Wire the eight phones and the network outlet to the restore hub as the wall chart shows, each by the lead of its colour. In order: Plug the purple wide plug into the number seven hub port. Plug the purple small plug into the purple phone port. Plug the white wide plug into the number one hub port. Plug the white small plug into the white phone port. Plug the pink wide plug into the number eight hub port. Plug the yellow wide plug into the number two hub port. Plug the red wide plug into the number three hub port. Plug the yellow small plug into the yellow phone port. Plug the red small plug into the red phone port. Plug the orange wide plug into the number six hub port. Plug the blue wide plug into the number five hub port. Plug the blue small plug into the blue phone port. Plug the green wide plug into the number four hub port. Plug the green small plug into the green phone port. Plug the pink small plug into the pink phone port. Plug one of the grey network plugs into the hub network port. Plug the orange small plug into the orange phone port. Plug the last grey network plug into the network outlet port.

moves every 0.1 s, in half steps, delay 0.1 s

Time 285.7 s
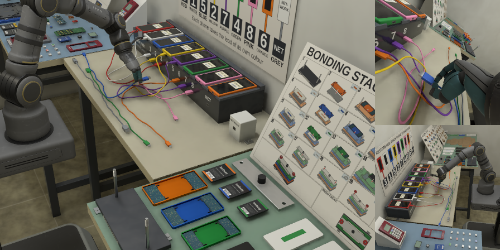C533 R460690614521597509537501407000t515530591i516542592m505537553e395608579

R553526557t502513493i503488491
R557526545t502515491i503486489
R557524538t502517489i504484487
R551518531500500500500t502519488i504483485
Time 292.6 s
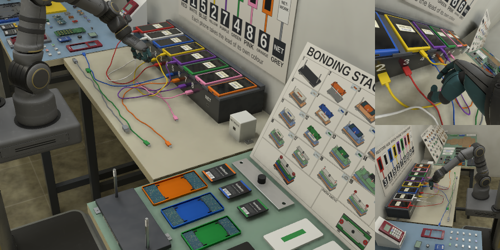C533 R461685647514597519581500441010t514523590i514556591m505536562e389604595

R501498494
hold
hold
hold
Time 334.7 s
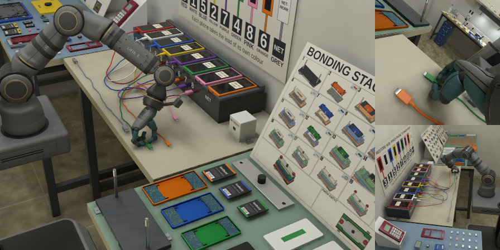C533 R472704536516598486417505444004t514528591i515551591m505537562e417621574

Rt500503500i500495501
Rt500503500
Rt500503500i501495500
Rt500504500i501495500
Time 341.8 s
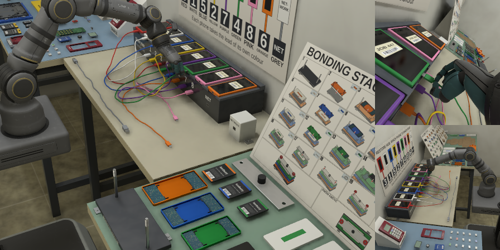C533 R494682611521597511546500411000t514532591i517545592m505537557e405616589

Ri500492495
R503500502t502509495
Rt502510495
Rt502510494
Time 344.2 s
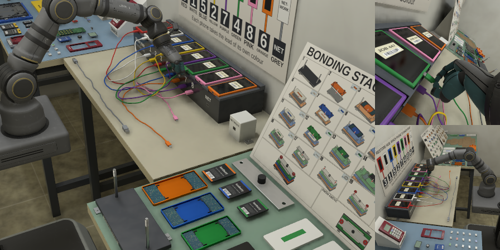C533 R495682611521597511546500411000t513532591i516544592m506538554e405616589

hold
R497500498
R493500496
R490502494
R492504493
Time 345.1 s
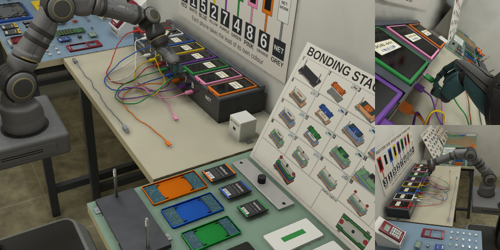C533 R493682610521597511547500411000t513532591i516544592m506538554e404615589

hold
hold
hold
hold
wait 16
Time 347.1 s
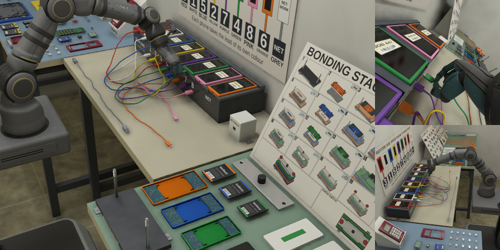C533 R493682610521597511546500411000t513532591i516544592m506538554e404615589

hold
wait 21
R503500499498500503500
R503500499498500508500
R504500500496500511500
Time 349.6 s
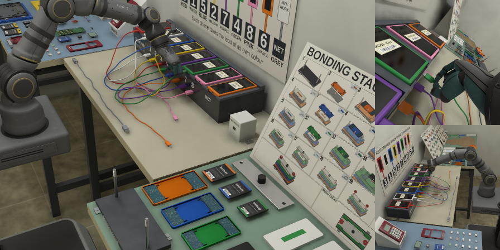C533 R493682610521597511546500411000t513532591i516544592m506538554e404615589

R504500500496500511500
R503500499496500507500
hold
R501500498
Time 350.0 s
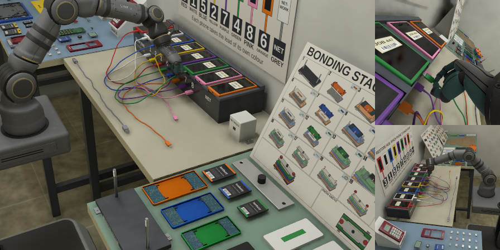C533 R493683610515599508547500411000t513532591i516544592m506538554e406617589

hold
hold
hold
hold
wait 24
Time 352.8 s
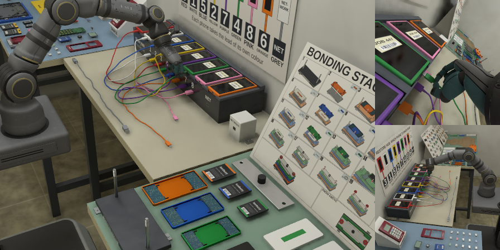C533 R493683610515599508546500411000t513532591i516544592m506538554e406618590

hold
hold
hold
hold
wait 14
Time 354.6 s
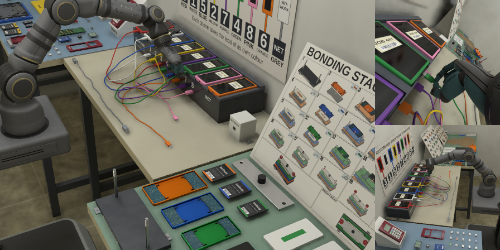C533 R493683610515599508546500411000t513532591i516544592m506538554e406618590

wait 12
R502498501
R505498503
R507498504
R507498504
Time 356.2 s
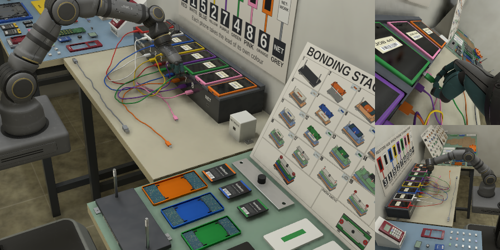C533 R494682610515599508546500411000t513532591i516544592m506538554e406618590

R507498504
hold
Rt503513492i502488491m500500499
R504500500t504515491i503486490
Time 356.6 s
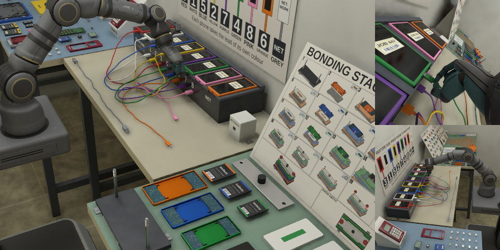C533 R494682611515599508546500411000t513533591i516544593m506538554e407619590

Rt504517489i503484488
Rt505519487i504483486
Rt505521486i505481484
Rt505521485i505481483
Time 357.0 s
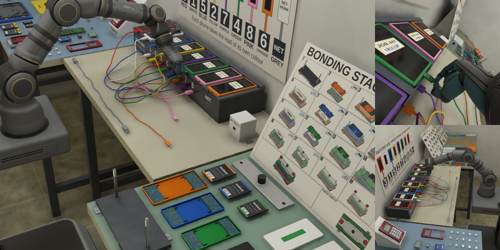C533 R495682611515599508546500411000t513533591i516544593m506538553e407619590

R505498503
R509496505
R511496509
R515498510
R517498511
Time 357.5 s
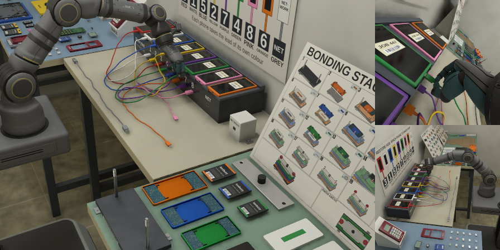C533 R495682611515599508546500411000t513533591i516544593m506538553e408619591

R517500510
hold
R514500508
R510500506
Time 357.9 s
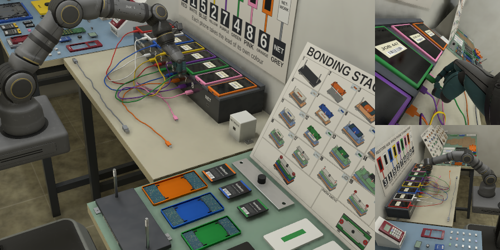C533 R496682612514599508546500411000t511533590i516545593m506538553e409621591

R506500501
R503502499
R501500498
hold
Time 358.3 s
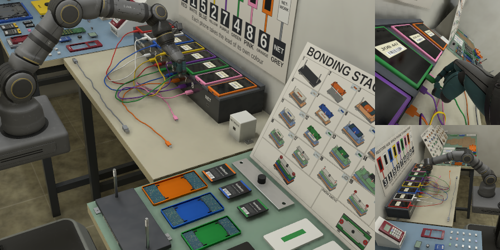C533 R496682612515599508546500411000t511533590i516545593m506538553e409620591

R503500499
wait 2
Rt506518487i504482485m500500501
Rt504508494i502493493m500498503
Rt503495499i499506498m500498506
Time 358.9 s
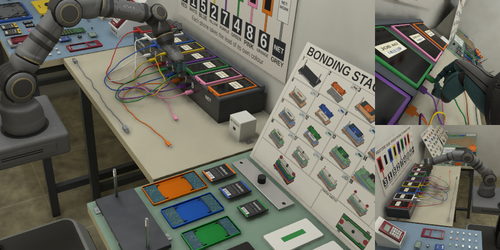C533 R496682612515599508546500411000t512533590i516545593m506538553e408620591

R503500499t503490501i499511499m500501507
Rt502488502i498512500m500501506
Rt501492501m500500502
Ri499503500m500499502
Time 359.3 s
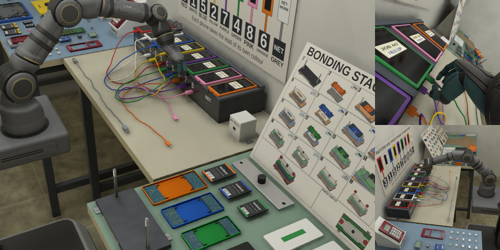C533 R496682612515599508546500411007t514525591i515554591m506537560e408620591

Rt500500499i500499500
hold
R498500499
R495494497500502500500
R490482494500504500500
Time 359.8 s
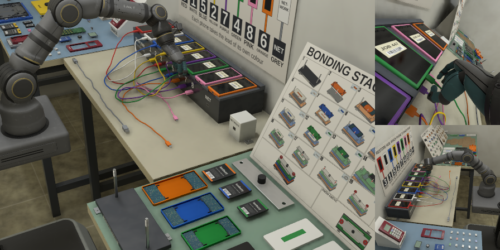C533 R496682612515599508546500411010t514523590i514556591m506536562e408620591

R478474486500516500500
R462474479500530500500
R449480472500544500500
R441482470500552500500
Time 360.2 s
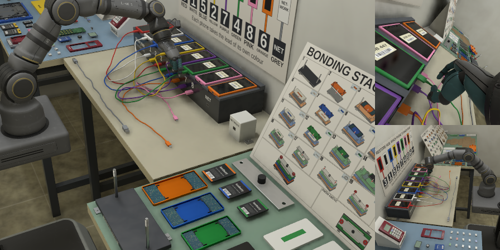C533 R491678609516599506536500407010t514523590i514556591m506536562e406618590

R444484469499552502500
R455486475499544502500
R468492484499530502500
R484496491
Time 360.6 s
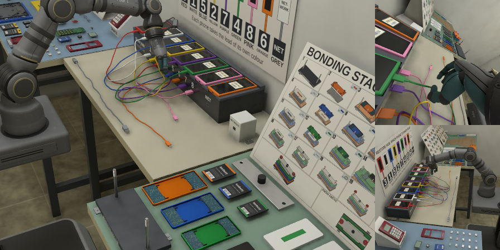C533 R482676605517599502509500400010t514523590i514556591m506536562e403616590

hold
hold
hold
B504503500
B514510500
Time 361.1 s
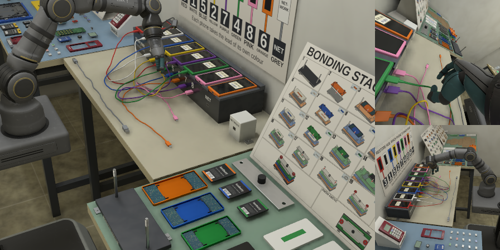C533 R481675604517599501505500400010t514523590i514556591m506536562e403616590

B526518500
B534523500
B532522499
B522515499
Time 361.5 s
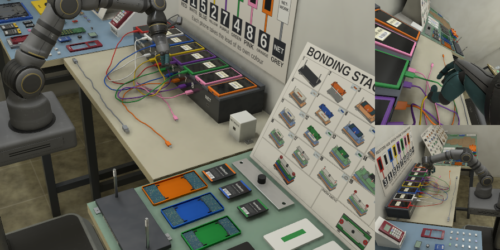C533 R486675614517599501505500400010t514523590i514556591m506536562e408616600

hold
hold
hold
hold
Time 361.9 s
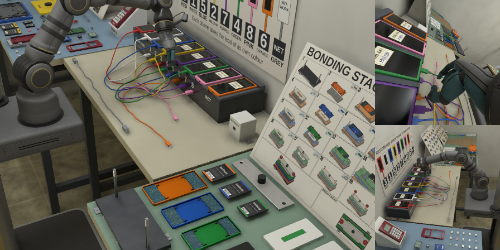C533 R489675620517599500504500400010t514523590i514556591m506536562e411616606

hold
hold
hold
R502504480501520498500
R502510460501540498500
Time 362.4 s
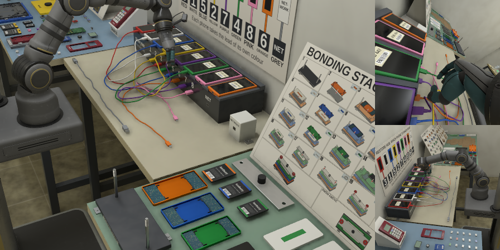C533 R489675619517599501504500400010t514523590i514556591m506536562e411616606

R504520436504560497500
R504530422504572497500
R504538415502578497500
R504546411502580497500
